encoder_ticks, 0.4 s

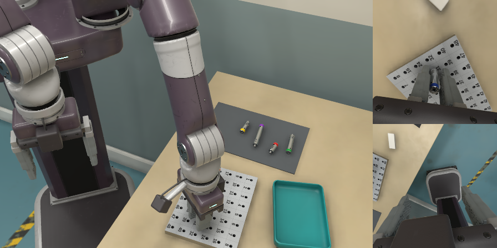R joints -35 25 29 83 0 43 35, 410 54 208, 0 0 -100, 0 -100 0, 94. L joints 12 50 31 73 0 26 89, 485 283 36, 0 0 -100, -98 -19 0, 22. Torso joints 774. Camera 892 140 722, -69 20 -70, 29 96 -1
1653,2329,2379,2997,2047,2535,2443,94,2189,2618,2404,2877,2046,2340,3061,22,774

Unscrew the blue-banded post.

1653,2328,2379,2998,2047,2535,2443,94,2190,2618,2404,2876,2049,2341,2462,22,774
